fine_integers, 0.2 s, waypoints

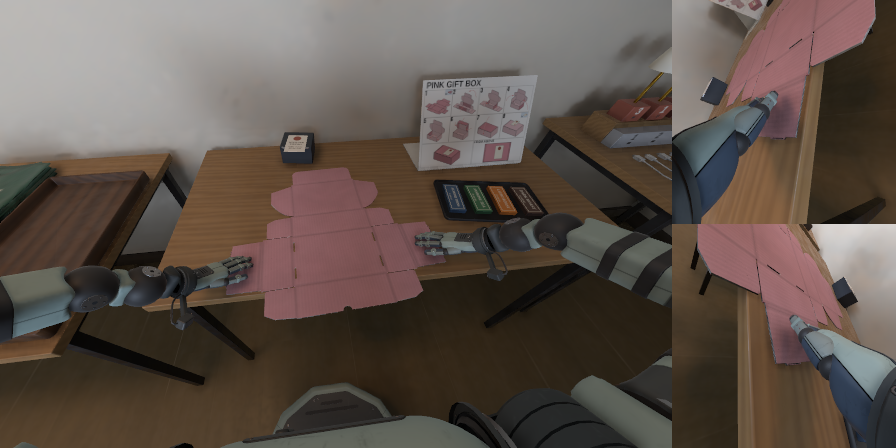R 449 -352 789, 1 -1 -100, 68 73 0, 27, tips 47 87 63, 22 121 81, 1 131 81, -15 122 81. L 427 241 787, 1 0 -100, -74 67 -1, 27, tips 46 -87 63, 23 -121 80, 4 -132 82, -14 -122 81. Base. Camera 131 -10 1360, 64 -7 -76, -11 -99 0
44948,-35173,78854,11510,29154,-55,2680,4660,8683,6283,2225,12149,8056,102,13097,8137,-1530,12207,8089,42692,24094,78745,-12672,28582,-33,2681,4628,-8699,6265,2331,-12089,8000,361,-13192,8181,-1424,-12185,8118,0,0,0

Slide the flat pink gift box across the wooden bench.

42309,-33868,78704,11458,29345,-447,2327,4682,8748,6228,2226,11932,8278,493,12639,8508,-1522,12064,8242,39701,25741,78558,-12716,28811,549,1120,4618,-8763,6244,2333,-11919,8192,560,-12098,9321,-1427,-11790,8613,0,0,0
